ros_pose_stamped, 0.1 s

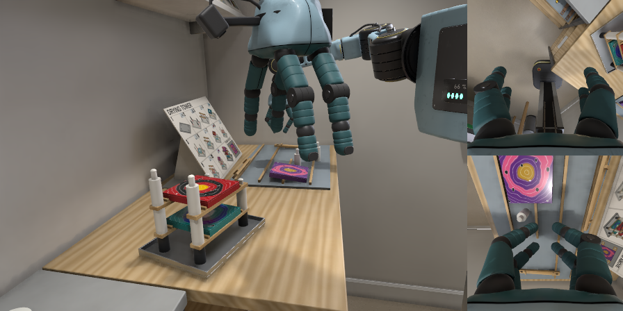R 133 -670 155, 1 1 -100, 81 -58 0, 20, tips 18 -18 131, 19 18 131, -19 18 131, -19 -18 131. L 497 40 303, 0 0 -100, 0 -100 0, 112, tips 19 66 131, 19 -66 131, -19 -66 131, -19 66 131. Base. Camera 667 341 372, -31 -91 -26, -94 34 -6
right_pose: {position: {x: 0.1335, y: -0.6700, z: 0.1554}, orientation: {x: -0.889, y: -0.457, z: -0.007, w: 0.002}}
right_gripper: {position: 0.0197}
right_thumb: {thumb_x: 0.0185, thumb_y: -0.0179, thumb_z: 0.1310}
right_index: {index_x: 0.0186, index_y: 0.0180, index_z: 0.1308}
right_middle: {middle_x: -0.0186, middle_y: 0.0179, middle_z: 0.1308}
right_ring: {ring_x: -0.0186, ring_y: -0.0178, ring_z: 0.1312}
left_pose: {position: {x: 0.4974, y: 0.0402, z: 0.3026}, orientation: {x: -1.000, y: 0.000, z: 0.001, w: 0.001}}
left_gripper: {position: 0.1117}
left_thumb: {thumb_x: 0.0186, thumb_y: 0.0661, thumb_z: 0.1310}
left_index: {index_x: 0.0186, index_y: -0.0661, index_z: 0.1310}
left_middle: {middle_x: -0.0186, middle_y: -0.0661, middle_z: 0.1310}
left_ring: {ring_x: -0.0186, ring_y: 0.0661, ring_z: 0.1310}
base: {forward: 0.0000, left: 0.0000, turn_left: 0.000}

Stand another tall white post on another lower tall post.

right_pose: {position: {x: 0.0654, y: -0.7210, z: 0.1365}, orientation: {x: -0.890, y: -0.457, z: -0.002, w: 0.000}}
right_gripper: {position: 0.0199}
right_thumb: {thumb_x: 0.0185, thumb_y: -0.0181, thumb_z: 0.1311}
right_index: {index_x: 0.0186, index_y: 0.0183, index_z: 0.1307}
right_middle: {middle_x: -0.0186, middle_y: 0.0182, middle_z: 0.1309}
right_ring: {ring_x: -0.0186, ring_y: -0.0177, ring_z: 0.1310}
left_pose: {position: {x: 0.4976, y: 0.0400, z: 0.3026}, orientation: {x: -1.000, y: 0.000, z: 0.002, w: 0.001}}
